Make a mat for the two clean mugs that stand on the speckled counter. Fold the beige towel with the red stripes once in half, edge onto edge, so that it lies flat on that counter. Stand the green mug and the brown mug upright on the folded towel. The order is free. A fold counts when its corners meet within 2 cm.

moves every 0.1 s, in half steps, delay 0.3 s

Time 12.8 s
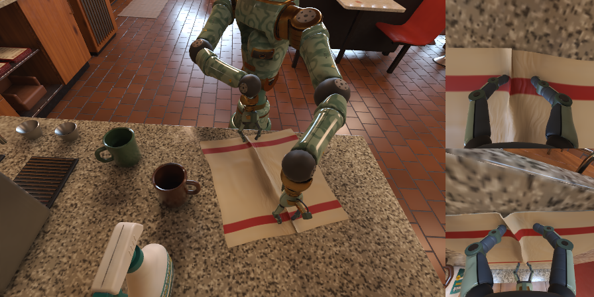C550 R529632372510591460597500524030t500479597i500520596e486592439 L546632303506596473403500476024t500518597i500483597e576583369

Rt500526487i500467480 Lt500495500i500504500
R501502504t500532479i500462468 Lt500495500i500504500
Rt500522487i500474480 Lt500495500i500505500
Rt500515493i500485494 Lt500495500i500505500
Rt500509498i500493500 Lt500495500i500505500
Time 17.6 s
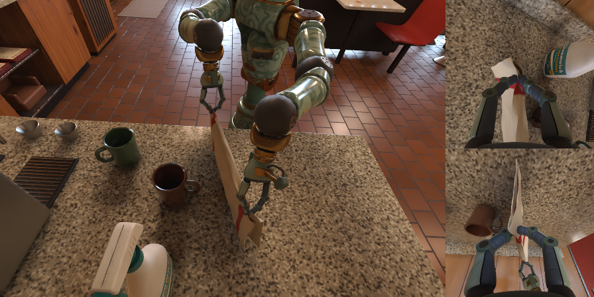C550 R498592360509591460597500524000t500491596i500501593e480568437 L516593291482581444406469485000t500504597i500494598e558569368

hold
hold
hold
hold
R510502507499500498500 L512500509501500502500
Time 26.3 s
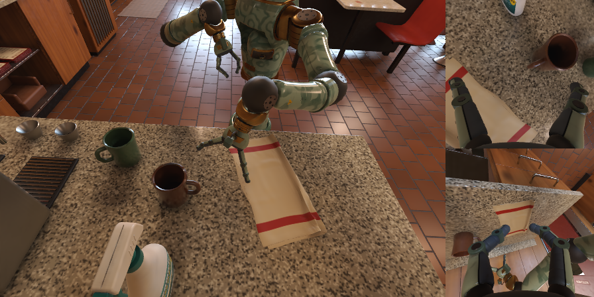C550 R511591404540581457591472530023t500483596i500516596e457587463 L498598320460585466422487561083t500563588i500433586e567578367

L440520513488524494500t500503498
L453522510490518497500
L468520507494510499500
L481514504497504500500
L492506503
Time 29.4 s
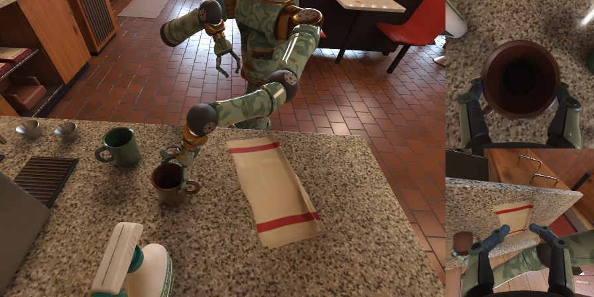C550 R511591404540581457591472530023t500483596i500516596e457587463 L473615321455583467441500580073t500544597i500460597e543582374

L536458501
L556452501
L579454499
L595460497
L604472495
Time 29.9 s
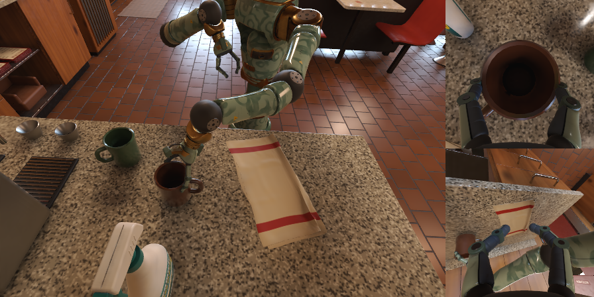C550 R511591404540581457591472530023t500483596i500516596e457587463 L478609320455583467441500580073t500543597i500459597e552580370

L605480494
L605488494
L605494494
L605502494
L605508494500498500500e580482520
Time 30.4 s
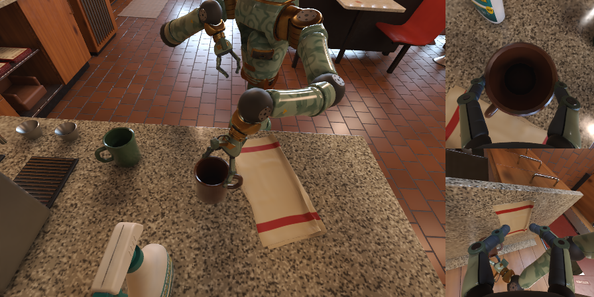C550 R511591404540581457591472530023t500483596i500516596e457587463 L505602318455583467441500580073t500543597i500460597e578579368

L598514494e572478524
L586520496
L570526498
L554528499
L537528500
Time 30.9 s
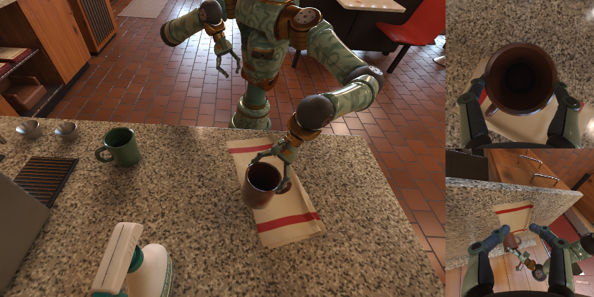C550 R511591404540581457591472531023t500483596i500516596e457587463 L533605315455583467440500580073t500543597i500460597e600574374

L523526501
L512520503
L505512504
L502512503
hold
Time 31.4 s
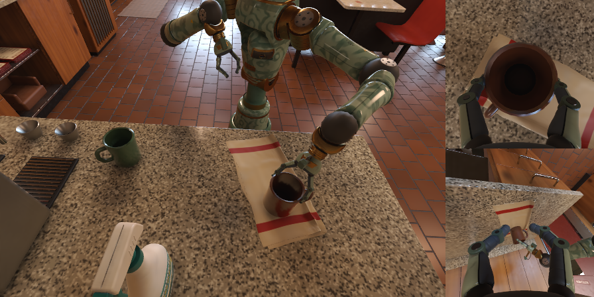C550 R511591404540581457591472530023t500483596i500516596e457587463 L544613314455583466440500580073t500543597i500460597e606573377

hold
Lt500470501i500545490
L501510502t500490502i500517501
Lt500501500i500499500
Lt500503500i500497500
Lt500504500i500495500
Lt500515493i500482494
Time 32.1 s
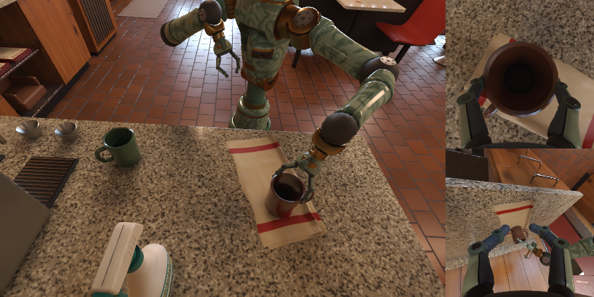C550 R511591404540581457591472530023t500483596i500516596e457587463 L544613315455583466440500580075t500545597i500459597e605573377

Lt500520486i500479490
Lt500519484i500484491
L501496504t500506494
R495492514 L503482508t500498502
R487480527 L507462512
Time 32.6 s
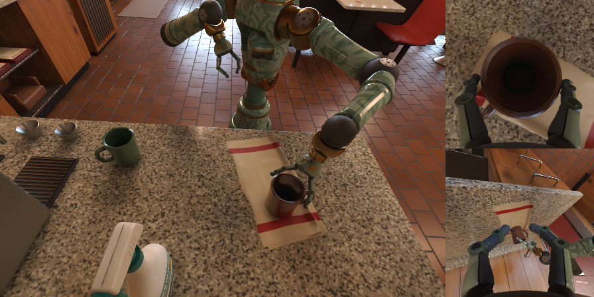C550 R511591404540581457591472530023t500483596i500516596e457587463 L545615314455583467440500580083t500563588i500441591e605573377

R476474545 L502440519497500502500
R465472561 L490426530495502504500
R462476563 L463432540495502506500
R467482559 L433450545495502506500
R475488546 L413466544494504509500
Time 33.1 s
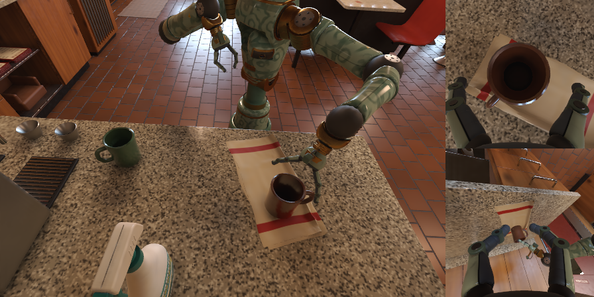C550 R507587410540581457591472530023t500483596i500516596e453585470 L545605317454582466440500580083t500564587i500437587e609569379

R482494533 L405478543494504509500
R490498520 L405484543496502508500
L405488543495502506500
L404492542493502508500e432526476
L401496541496502508500e426520478
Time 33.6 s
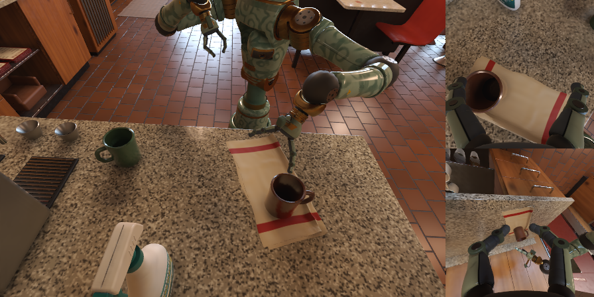C550 R500583423540581457591472530023t500483596i500516596e449584481 L524594328448577463442500582083t500564587i500437587e599574374

Re496494505 L403498540496504508500
L403502540495504506500
L401504538495502506500
L403506537495502506500
L402508536494502509500
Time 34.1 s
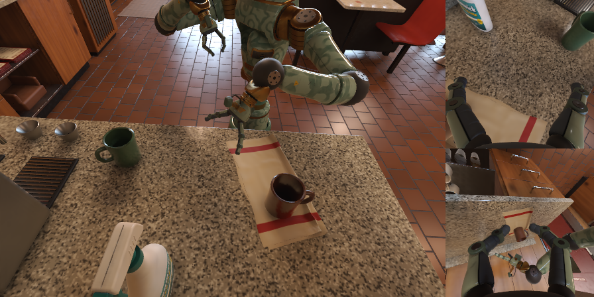C550 R500583423540581457591472530023t500483596i500516596e449583481 L497593339441571461444500583083t500564587i500437587e579580368

L402512536494502509500
L403514534495504506500
L404516532495504506500
L404520529494502509500
L407524526494502509500e419504535
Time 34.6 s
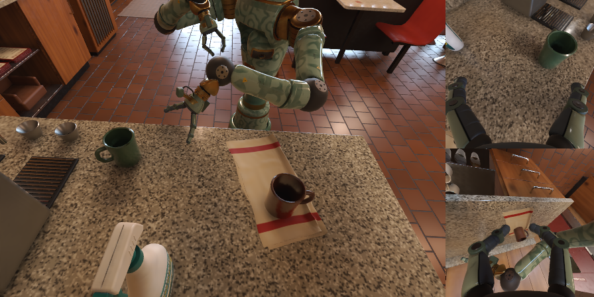C550 R500583423540581457591472530023t500483596i500516596e449583481 L469596348436565459446500584083t500564587i500437587e555586370

L420526522495502506500
L435524516496502505500
L453520510498502504500
L472514506
L488508501
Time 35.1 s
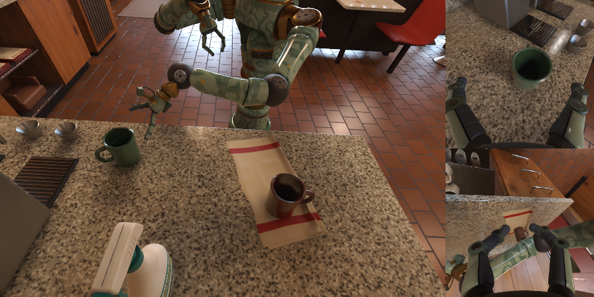C550 R499583423540581457591472530023t500483596i500516596e449583481 L444603355431559458448500586083t500564587i500437587e535587380

L498502501
hold
hold
hold
hold
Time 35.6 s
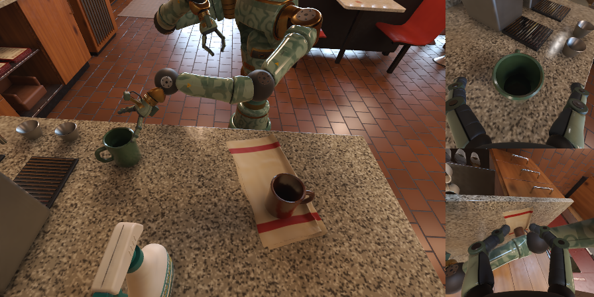C550 R499583423540581456591472530023t500483596i500516596e449583481 L438606355430558458449500586083t500564587i500437587e530587383

R504498499 L503498500
L504498499
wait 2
L496512498t500499501i500502502
L490526493t500490507i500512508
L487532492
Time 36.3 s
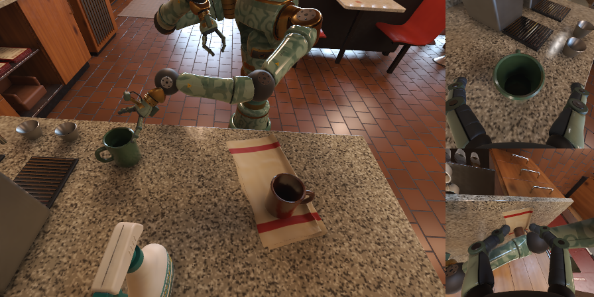C550 R500583423540581457591472530023t500483596i500516596e449583481 L438606355430558458449500586083t500564587i500437587e531587383

L488530494t500487507i500512507
L491524494t500485504i500512504
L495518496500500503500i500512502
L499508498t500493501i500512501
Li500513500
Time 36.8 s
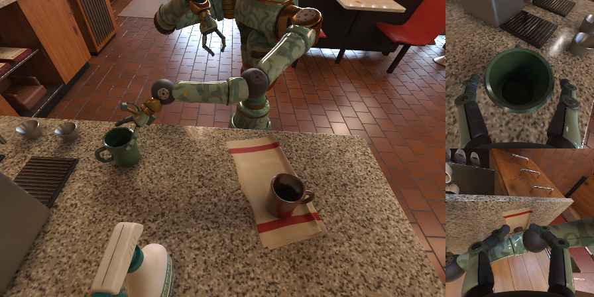C550 R500583423540581457591472530023t500483596i500516596e449583481 L434614353430558458449500586083t500550596i500450596e526588387

Lt500499501i500510502
Lt500487504i500531500
Lt500470502i500549490
Lt500464500i500553484
L504496502t500461499i500554480
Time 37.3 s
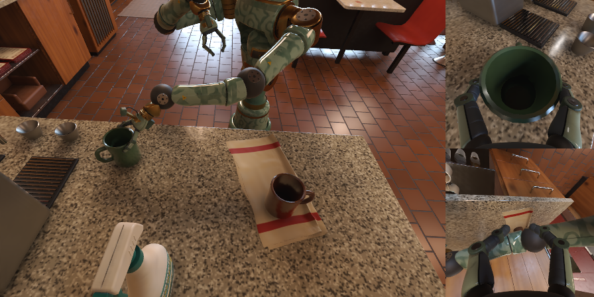C550 R500583423540581457591472530023t500483596i500516596e449583481 L433615352429557458449500586075t500545596i500459597e525589388

L510486503t500459497i500554478
L518476501t500462498
L537466503500500500500t500462498
L557458503e553500458
L577460503e573500451
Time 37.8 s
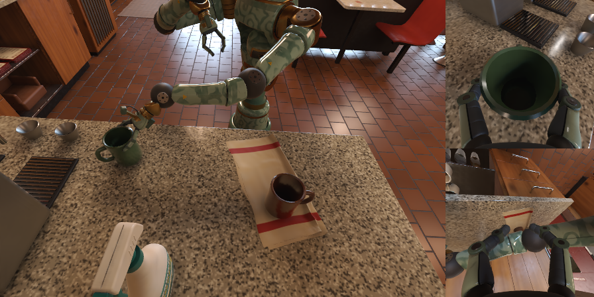C550 R500583423540581457591472530023t500483596i500516596e449583481 L435613352429557458449500586072t500543597i500460597e527589386

L591466502
L600474500
L601478502
L602482504
L602486504e596490481
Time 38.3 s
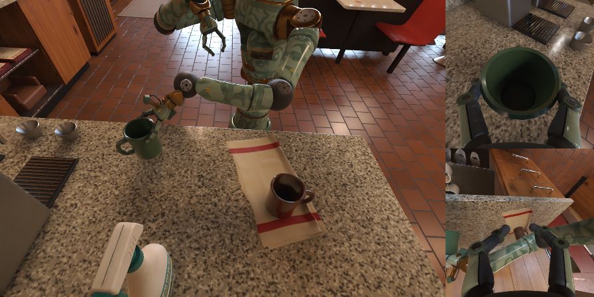C550 R500583423540581457591472530023t500483596i500516596e449583481 L456604352430557458449500586072t500543597i500460597e549590374

L601490502
L601494502
L602496504
L602498504
L601502502
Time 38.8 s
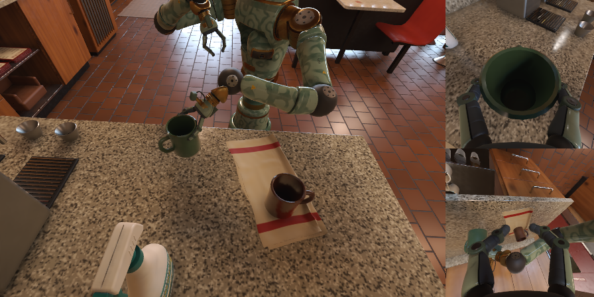C550 R500583423540581457591472530023t500483596i500516596e449583481 L484602352430557458449500586072t500543597i500460597e577588370

L601504502
L601508502
L598512502
L591516502
L580518503
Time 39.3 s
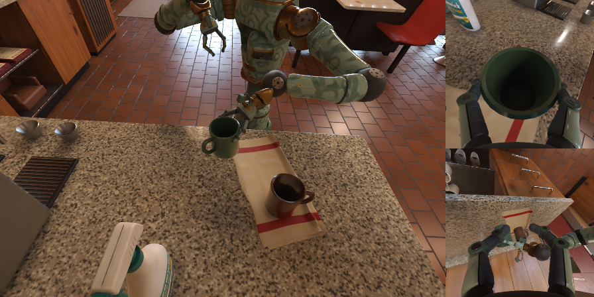C550 R500583423540581457591472530023t500483596i500516596e449583481 L512604352429557458449500586072t500543597i500460597e605575377

L567522503
L554526502
L537526503
L522524503
L512516503
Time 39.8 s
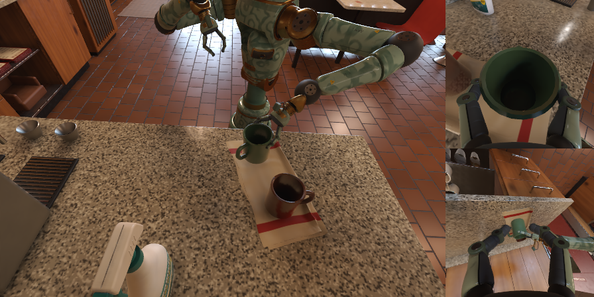C550 R500583423540581457591472530023t500483596i500516596e449583481 L533610352429557458449500586072t500543597i500460597e618559387

L505510504
hold
hold
hold
hold
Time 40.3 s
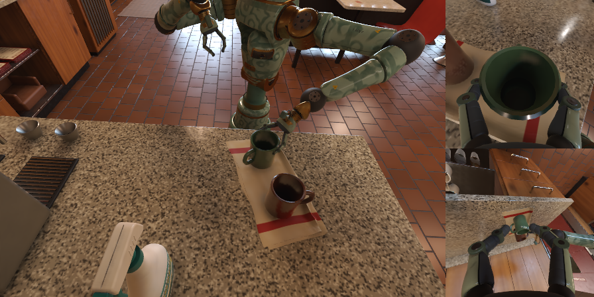C550 R500583423540581457591472530023t500483596i500516596e449583481 L536615352429557458449500586072t500543597i500460597e619560388

hold
L498500504
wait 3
Lt500481502i500533497
Lt500499500i500500501
L501496504t500502500i500498500
Lt500504500i500496500
Lt500510497i500490498
L502496503t500522487i500477488
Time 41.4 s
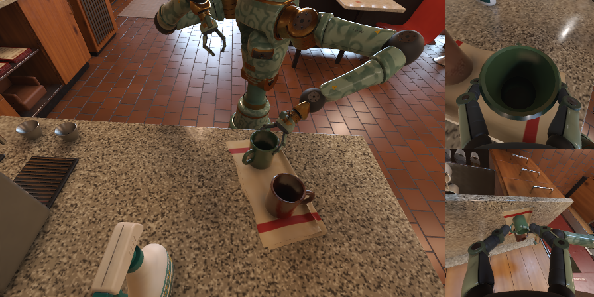C550 R500583423540581457591472530023t500483596i500516596e449583481 L535615352429557458449500586075t500544597i500458597e619560388

L509480508t500522484i500481490
L520460513t500511492i500488493
L533440518t500501499e520448540
L548428517502500499500t500497503e520426557
L563432501i500501500e504402562
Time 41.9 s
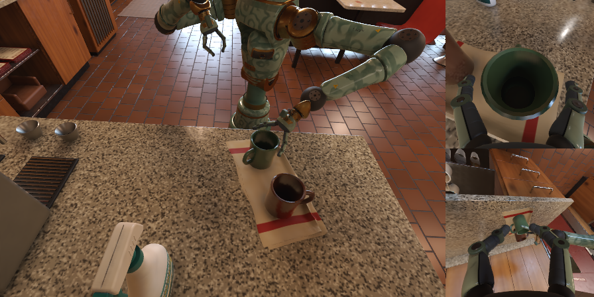C550 R500583422540581457591472530023t500483596i500516596e449583481 L537612353430557458449500586083t500566585i500438589e621556391

L573442478e479390556
L580456463e463404537
L581470458499500498500e463432520
L573478458e472462506
L562486469500500500500e482482499
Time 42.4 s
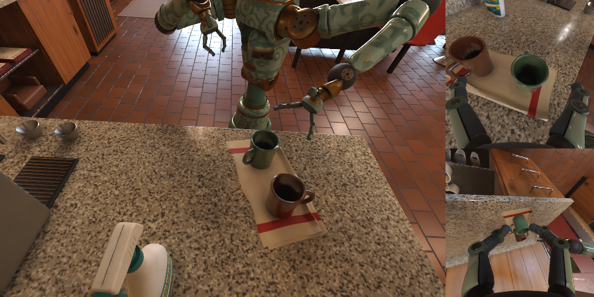C550 R500583423540581457591472530023t500483596i500516596e449583481 L553595351430558458449500586083t500564587i500437588e619531406

L547490480
L530494487
L515496496
hold
L500498503
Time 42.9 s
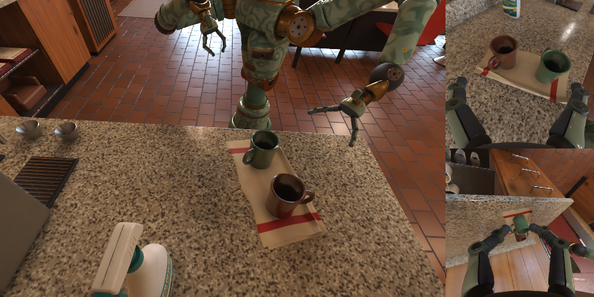C550 R500583423540581457591472530023t500483596i500516596e449583481 L570591342430558458448500586083t500564587i500437588e614525406

hold
hold
hold
hold
hold
hold
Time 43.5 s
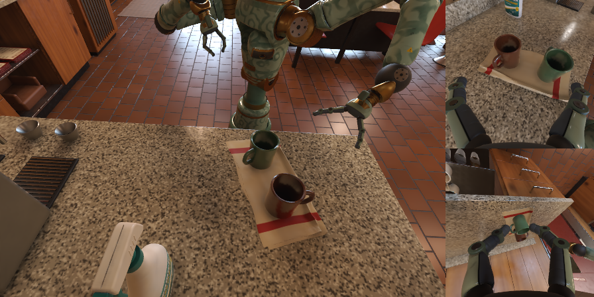C550 R500583423540581457591472530023t500483596i500516596e449583481 L571591341430558458448500586083t500564587i500437588e614525406

hold
hold
hold
hold
hold
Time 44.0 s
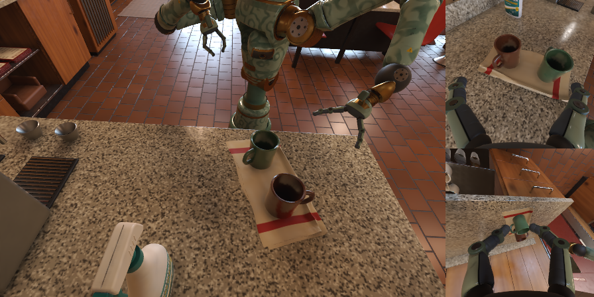C550 R500583423540581457591472530023t500483596i500516596e449583481 L571591341430558458448500586083t500564587i500437588e614525406

hold
hold
hold
hold
hold
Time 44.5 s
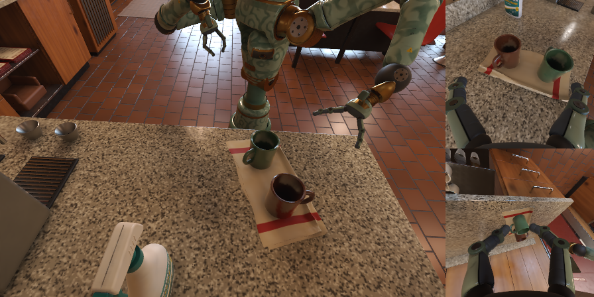C550 R500583423540581457591472530023t500483596i500516596e449583481 L571591341430558458448500586083t500564587i500437588e614525406

done
